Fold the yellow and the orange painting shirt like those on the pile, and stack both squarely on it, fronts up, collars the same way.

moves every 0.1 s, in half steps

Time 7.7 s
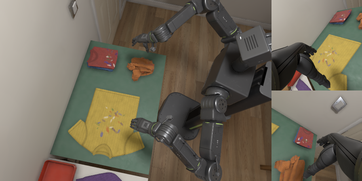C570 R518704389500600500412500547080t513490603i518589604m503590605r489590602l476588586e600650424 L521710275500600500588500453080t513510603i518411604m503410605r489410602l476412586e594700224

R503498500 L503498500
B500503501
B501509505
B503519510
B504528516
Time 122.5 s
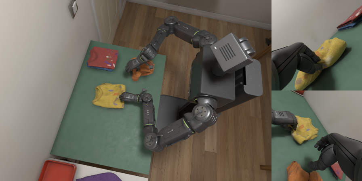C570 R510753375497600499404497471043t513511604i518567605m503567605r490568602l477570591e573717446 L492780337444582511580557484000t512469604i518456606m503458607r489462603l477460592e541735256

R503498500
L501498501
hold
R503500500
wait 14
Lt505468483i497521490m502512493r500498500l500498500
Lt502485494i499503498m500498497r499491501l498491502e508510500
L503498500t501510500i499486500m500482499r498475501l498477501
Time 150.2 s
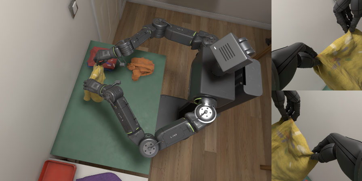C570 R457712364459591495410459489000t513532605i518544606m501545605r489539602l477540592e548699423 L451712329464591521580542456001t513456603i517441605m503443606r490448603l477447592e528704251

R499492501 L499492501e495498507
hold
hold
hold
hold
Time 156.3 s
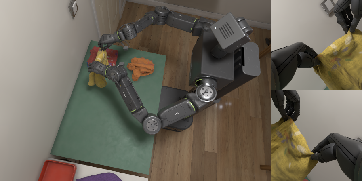C570 R462711393458591495410458489000t513532605i518544606m501545605r489539602l477540592e552698448 L455711358463591521580542457001t513456603i517441605m503443606r490448603l477447592e532704277

B501443501
B501450500
B501460500
B501473500
B500488500
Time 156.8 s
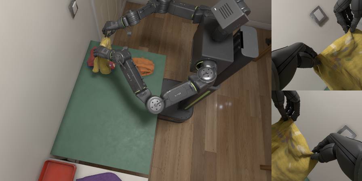C570 R466711415458591495410458489000t513532605i518544606m501545605r489539602l477540592e556698471 L459711380463591520580542457001t513456603i517441605m504443606r490448603l477447592e537704300

hold
hold
hold
hold
hold
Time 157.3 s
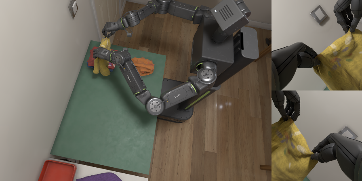C570 R466711413458591495410458489000t513532605i518544606m501545605r489539602l477540592e556698472 L459711378463591521580542457001t513456603i517441605m503443606r490448603l477447592e537704301

hold
hold
hold
hold
R500498506 L500498506
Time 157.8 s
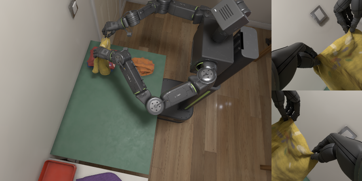C570 R466711413458591495410458489000t513532605i518544606m501545605r489539602l477540592e556698472 L459711378463591521580542457001t513456603i517441605m503443606r490448603l477447592e537704301

R494500511500500503500 L494498511501500504500
R485500519498498507500 L486500518503500506500
R476500524498498510500 L478500523504498507500
R467500533498498513500 L469502531504498510500
R462502538498498513500 L463502537507498513500
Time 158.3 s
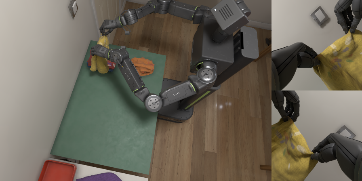C570 R461711417454588494412453488000t513532605i518544606m501545605r489539602l477540592e557699472 L454711383459588522578547458001t513455603i517441605m503443606r490448603l477447592e535705305

R459502541498498515500 L459502541508498514500
R456502543496498517500 L456502541508498514500
R454502542498498518500 L456502541506498516500
R454502539498498518500 L459502538506498516500
R457502534496498517500 L460502534506498516500
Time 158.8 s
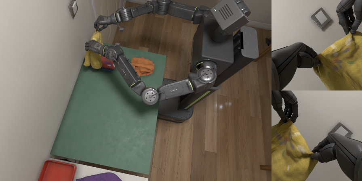C570 R450712426444582492419443488000t513532605i518544606m501545606r489539602l477540592e557702473 L444712391450582526573557462001t513455603i517441605m503442606r490448603l477447592e532708315

R462502529498498515500 L463502528508498514500
R466502523498500515500 L465502521508496514500
R468502518499500514500 L470502517507496513500
R468504516498500513500 L471502516507498513500t505471481
R468504516498500513500 L470504514505498512500
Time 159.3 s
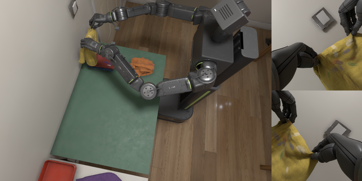C570 R442713430436576490425435488000t513532605i518544606m501545606r489539602l477540592e556703469 L436713396442576529568565466001t513455603i517440605m504442606r490448603l477447592e531710323

R470504514497500514500 L468504513507498513500
R470504514497500514500 L471504513507496513500
R470504514498500515500 L473504512507496513500m500514495l500501500
R471504513498500513500 L473504512505498512500t505471481
R473504512498500513500 L475504512505498512500
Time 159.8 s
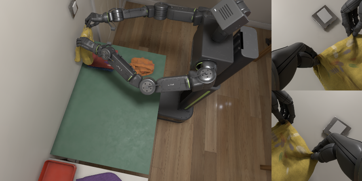C570 R434714433429570488431428489000t513532605i518544606m501545606r489539602l477540592e554704463 L429714398435569532563572470001t513455603i517440606m503442606r490448603l477447592e531711331

R477504510500502511500 L477504510504498510500
R480504508498502510500 L483504508504498510500
R486504505500500508500 L486502508502498509500
R491500505 L490500504503498506500
R496500504500500506500 L494500503
